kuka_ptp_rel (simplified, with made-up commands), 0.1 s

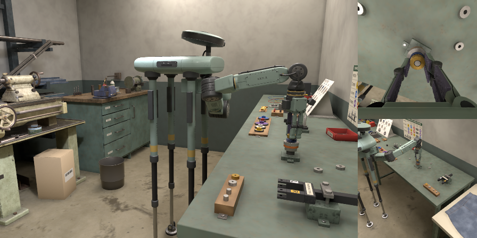R joints 90 112 -80 85 111 -102 150, 613 -367 969, 0 0 -100, 49 -87 0, 34. Torso joints 573. Base. Camera 560 -1507 1241, -36 91 -20, 93 36 0

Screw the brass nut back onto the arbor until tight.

GRIP(24.9)
